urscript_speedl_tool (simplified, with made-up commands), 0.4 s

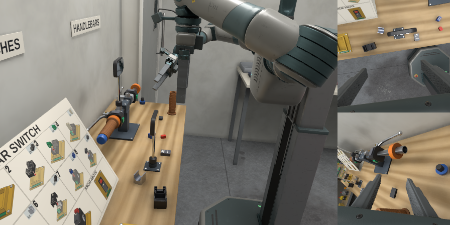R -38 420 1362, -47 51 -72, -9 78 62, 60. L 55 255 776, 0 100 0, 11 0 99, 128. Base. Camera 553, 2 39 92, 100 -6 0

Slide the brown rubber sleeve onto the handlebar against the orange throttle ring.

right: speedl(in_tool([-0.075, -0.014, -0.027, 0.02, -0.39, -1.27]), a=5)
right: rq_move(136)
left: speedl(in_tool([0.000, 0.000, 0.000, 0.00, 0.00, 0.00]), a=5)
left: rq_move(0)
set_base([0.000, 0.000, 0.000])
